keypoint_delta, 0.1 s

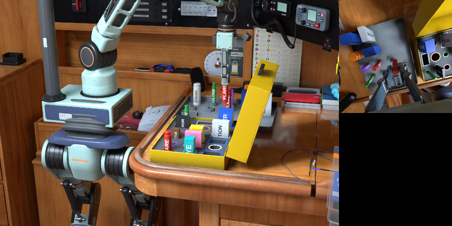R 207 548 1906, 0 100 0, -26 0 -96, 22. Base. Camera 720, 0 34 94, 100 1 0

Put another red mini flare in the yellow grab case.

R492480460498500495501500506 B500500500
